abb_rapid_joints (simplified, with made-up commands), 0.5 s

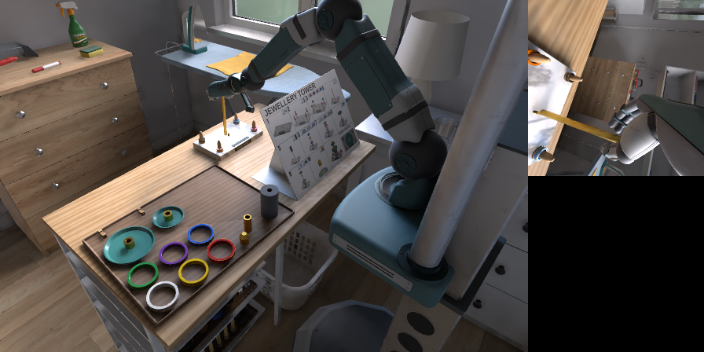R joints 1 40 94 -18 -66, 784 -42 1009, 59 -56 -58, 70 71 3, 28, tips 15 25 125, 24 68 125, 7 68 125. Torso joints 636. Base. Camera -139 668 1534, 56 -56 -61, -71 -71 0
MoveAbsJ [1.4,39.7,94.1,-17.6,-65.7], v10, fine, tool0;
g_MoveTo 28.2;
Set_thumb [15.1,25.0,124.6];
Set_index [24.0,68.0,125.2];
Set_middle [6.6,68.4,125.3];
Set_torso [636.2];
Set_base [0.0,0.0,0.0];

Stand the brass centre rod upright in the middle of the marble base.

MoveAbsJ [1.2,40.2,97.8,-28.6,-74.9], v100, fine, tool0;
Set_thumb [15.1,24.6,124.6];
Set_index [24.0,68.4,125.7];
Set_middle [6.3,68.8,125.4];
